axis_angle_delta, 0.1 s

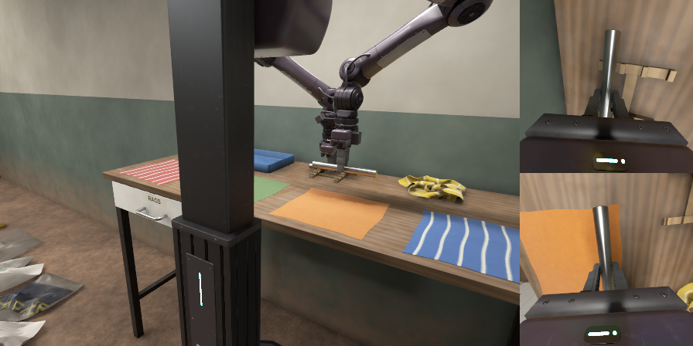R 342 -117 953, 0 0 -100, 100 0 0, 22. L 581 0 879, 27 1 -96, -96 0 -27, 22. Base. Camera -558 -411 1202, 80 53 -28, 56 -83 0

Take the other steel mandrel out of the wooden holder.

right position: 0.0 0.0 0.2; rotation: -0.60 -0.55 0.59 0.1; gripper: 0.0
left position: -0.1 0.0 0.3; rotation: -0.69 0.69 0.25 0.2; gripper: 0.0
base: 0.0 0.0 0.0
